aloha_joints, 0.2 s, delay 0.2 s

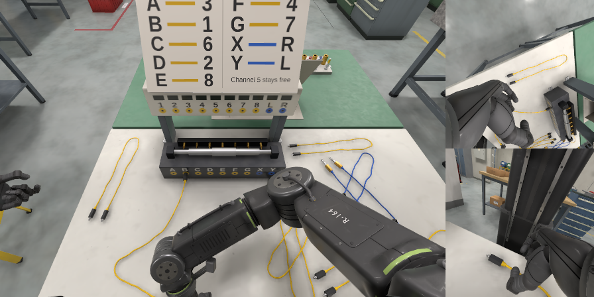R joints 53 -7 -117 94 95 -80 -65, 108 33 33, -1 -41 -91, -100 2 0, 19, tips 14 17 91, 14 61 92, 6 37 62, -8 34 55, -18 33 50. L joints 38 104 -72 96 152 -56 69, 363 443 236, 36 -92 -16, -1 -17 98, 23, tips 13 -15 90, 14 -64 91, 5 -36 63, -8 -34 56, -18 -33 50. Torso joints 863. Base. Head 0 53. Camera 127 4 676, 61 0 -80, 0 -100 0
[0.669, 1.820, -1.254, 1.682, 2.659, -0.980, 1.213, 0.29, 0.013, -0.015, 0.090, 0.014, -0.064, 0.091, 0.005, -0.036, 0.063, -0.008, -0.034, 0.056, -0.018, -0.033, 0.050, 0.930, -0.122, -2.044, 1.640, 1.650, -1.404, -1.138, 0.24, 0.014, 0.017, 0.091, 0.014, 0.061, 0.092, 0.006, 0.037, 0.062, -0.008, 0.034, 0.055, -0.018, 0.033, 0.050, 0.863, 0.000, 0.000, 0.000, -0.002, 0.919]

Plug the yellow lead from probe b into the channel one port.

[0.669, 1.820, -1.254, 1.681, 2.659, -0.981, 1.212, 0.29, 0.014, -0.015, 0.090, 0.014, -0.065, 0.091, 0.005, -0.036, 0.063, -0.008, -0.034, 0.055, -0.018, -0.033, 0.051, 0.862, -0.061, -2.062, 1.594, 1.562, -1.400, -1.214, 0.16, 0.015, 0.021, 0.091, 0.015, 0.053, 0.092, 0.006, 0.036, 0.062, -0.008, 0.034, 0.055, -0.018, 0.033, 0.049, 0.863, 0.000, 0.000, 0.000, -0.002, 0.918]
